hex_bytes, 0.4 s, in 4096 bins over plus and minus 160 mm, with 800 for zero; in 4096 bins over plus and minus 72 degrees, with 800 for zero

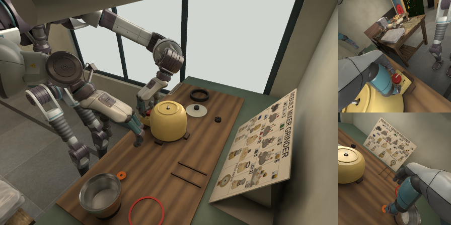R -155 432 429, 1 100 1, 94 0 -33, 85, tips 22 5 153, 34 111 155, 9 110 155. L -99 539 694, 0 100 1, 79 -1 61, 25, tips 22 -27 153, 22 -91 154, 8 -54 91. Base. Camera 629, -1 62 78, 100 2 0

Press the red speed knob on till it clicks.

8008008008008008004918008008008008008008008008008397F070A800800800CB3800800800800800800800800800800800800
